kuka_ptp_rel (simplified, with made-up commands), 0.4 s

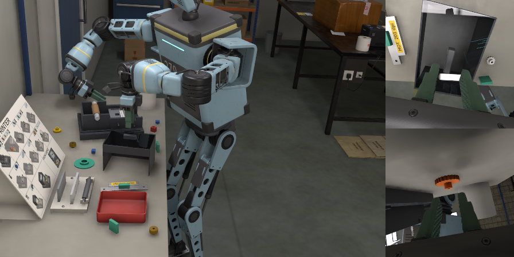R joints 95 65 -123 83 132 -93 34, 263 -405 51, -73 44 -53, -51 -86 0, 26. L joints 108 39 -96 117 91 -86 38, 397 144 190, 0 0 -100, -64 -77 0, 32. Torso joints 489. Base. Camera 1130 1573 959, -53 -73 -44, -83 56 7

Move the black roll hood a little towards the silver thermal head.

R: PTP_REL {A1 0.02, A2 0.04, A3 0.00, A4 0.06, A5 -0.02, A6 0.01, A7 0.01}
L: PTP_REL {A1 -4.02, A2 -0.33, A3 -2.10, A4 -0.77, A5 -4.84, A6 2.73, A7 0.53}
